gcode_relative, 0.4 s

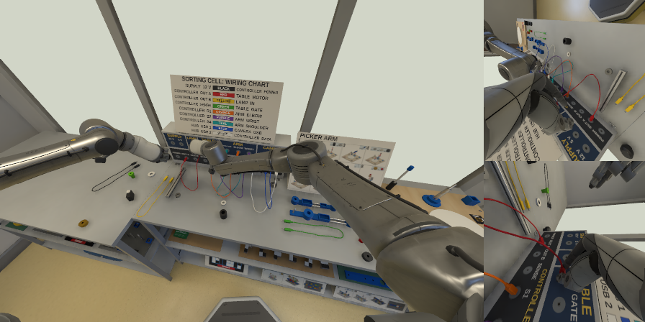R 783 178 962, 76 -9 -64, 23 96 14, 0, tips 17 38 134, 18 58 135, 7 48 68, -11 46 60. L 664 329 1037, 74 3 -67, 28 89 35, 17, tips 15 -28 134, 17 -74 136, 7 -47 80, -11 -43 71. Base. Camera 137 1 1499, 72 -3 -69, -3 -100 0

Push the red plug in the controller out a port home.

T1 G91 G1 X2.7 Y-1.8 Z-0.1 A-0.3 B-0.6 C5.9 S0.0
T2 G91 G1 X0.1 Y-0.3 Z0.1 A0.0 B0.0 C0.0 S17.0
